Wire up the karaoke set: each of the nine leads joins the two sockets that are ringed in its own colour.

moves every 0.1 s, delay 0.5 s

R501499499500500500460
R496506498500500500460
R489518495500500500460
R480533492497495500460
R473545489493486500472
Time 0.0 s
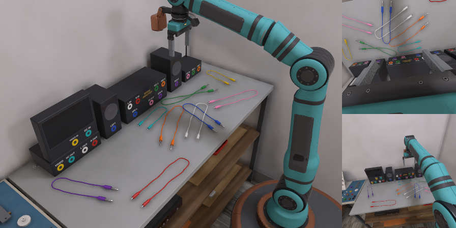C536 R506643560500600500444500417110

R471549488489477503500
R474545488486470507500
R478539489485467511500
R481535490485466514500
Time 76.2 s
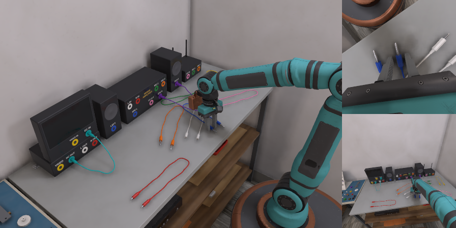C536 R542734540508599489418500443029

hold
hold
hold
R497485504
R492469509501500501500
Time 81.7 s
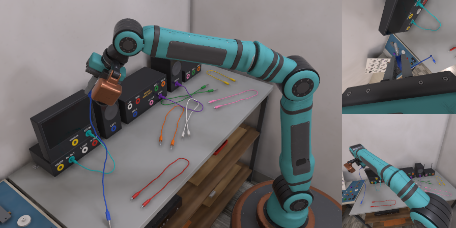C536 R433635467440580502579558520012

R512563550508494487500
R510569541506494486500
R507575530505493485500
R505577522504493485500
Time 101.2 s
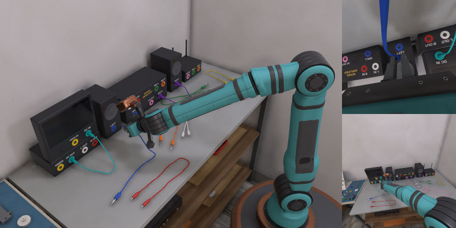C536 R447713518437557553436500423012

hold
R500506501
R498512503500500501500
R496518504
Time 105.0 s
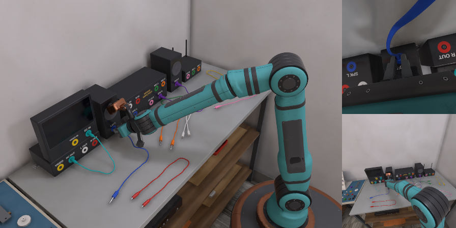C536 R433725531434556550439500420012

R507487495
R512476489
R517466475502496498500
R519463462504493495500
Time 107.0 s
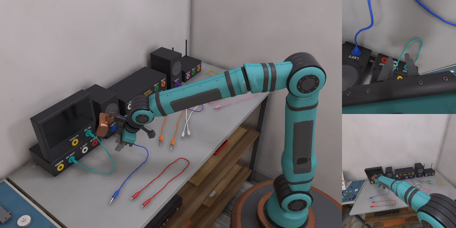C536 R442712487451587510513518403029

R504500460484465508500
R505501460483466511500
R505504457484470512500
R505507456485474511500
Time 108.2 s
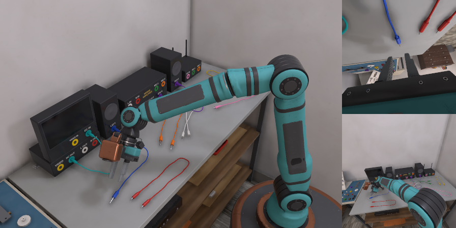C536 R444718448470571436591500458029

hold
R499508497
R498517493
R497526492
R498528493500499500500
R499524496
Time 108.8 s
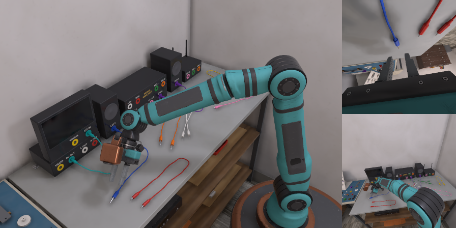C536 R445720447471570435592500460029

R501519498
R501511500
hold
hold
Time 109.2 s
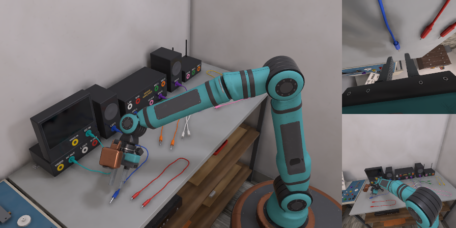C536 R444724445472570435592500460029

R501499500
R501499500
hold
hold
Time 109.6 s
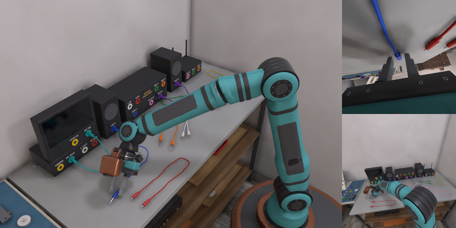C536 R443732444472570435592500461029

R501498500500500500471
hold
hold
hold
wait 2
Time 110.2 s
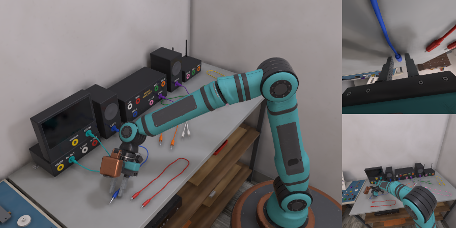C536 R443732444472570435592500461029

R503486505
R505472511501501501500
R509455521502505502500
R512446530505510502500
R516447541508519499500
R517455550510526495500
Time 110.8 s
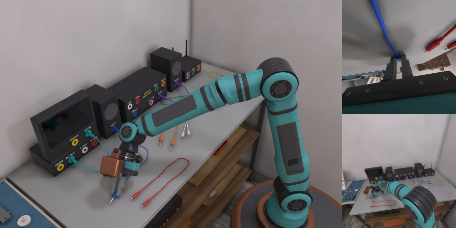C536 R443732444472570435592500461012

R518468557511532493500
R518480559511536492500
R518490561510538493500
R518497562509539494500
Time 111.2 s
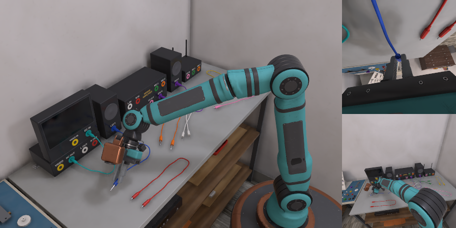C536 R446719451467572439589502455012

R518500563508539497500
R518503563507539499500
R519503564505539502500
R520503566504540504500
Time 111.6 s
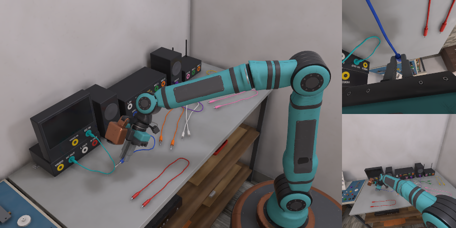C536 R451709469456581461568502427012

R521502567503539507500
R521503568503539509500
R521503569501538512500
R521504570500536514500
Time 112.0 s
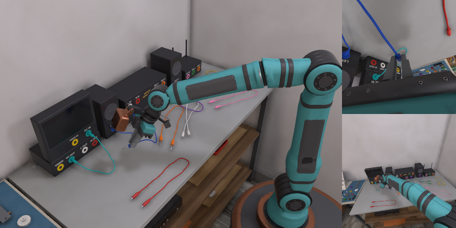C536 R457709489448585489531507405012

R520505573499534514500
R517507574499531514500
R510511569499525510500
R501515561499519506500
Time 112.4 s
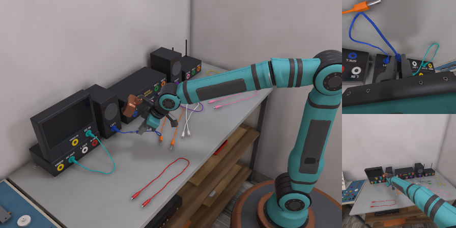C536 R463710511443581515487510401012

R492517546499512503500
R487517532
R489511518
hold
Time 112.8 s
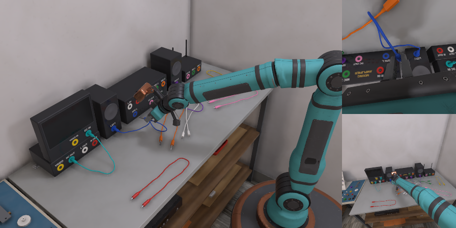C536 R469712534441572536451503413012

hold
hold
hold
hold
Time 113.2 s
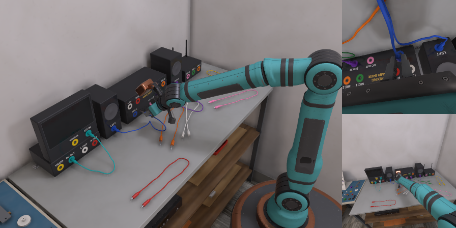C536 R467718549444571543439500420012

hold
R500500499
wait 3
R501499500
hold
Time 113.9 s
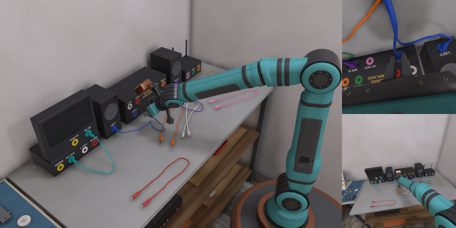C536 R466718550444570543439500421012

hold
R500505501
R498512503
R496518504
R494519506
R493515506
R492509507
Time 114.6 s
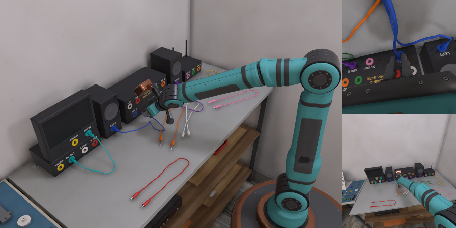C536 R466719550444570543439500421012

R492504507
R493501506
R494499506
R494498505
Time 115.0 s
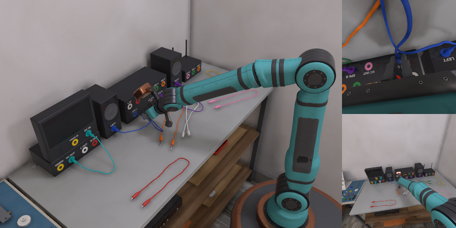C536 R464725552444570543439500421012

R493499506
R492499507
R492499507
R492499507
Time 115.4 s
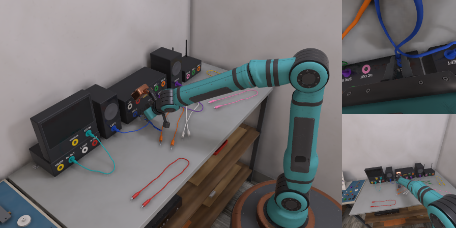C536 R461727554444571543439500421012

R492499507
R492499507
R493499506
R493499506
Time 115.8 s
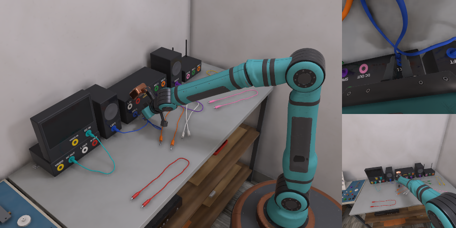C536 R459727556444570543439500421012

R492500506
R492500507
R492500507
R492501507
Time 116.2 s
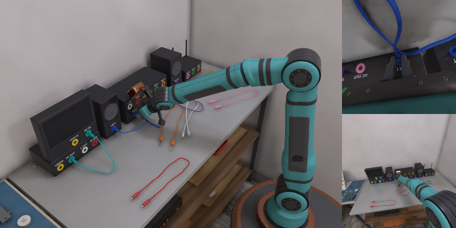C536 R456727558444571543439500421012

hold
hold
hold
R497500503
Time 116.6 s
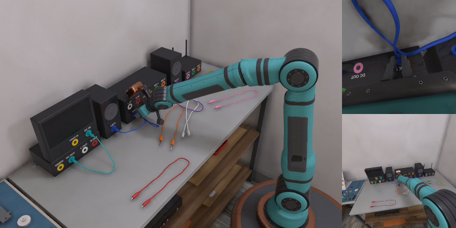C536 R455727559444571543439500421012

R499499501
R501499500
R502498500
R502498500
hold
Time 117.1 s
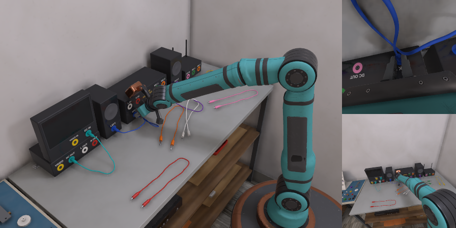C536 R454727559445572542439500421012

hold
R502498500501500500517
hold
hold
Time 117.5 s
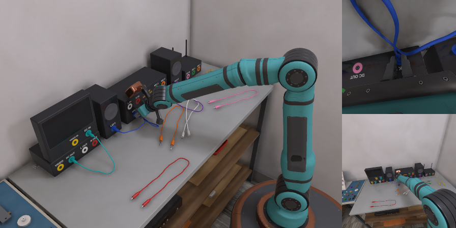C536 R454727559444571543439500421012

hold
R504492497
R510480493
R519467488502497498500
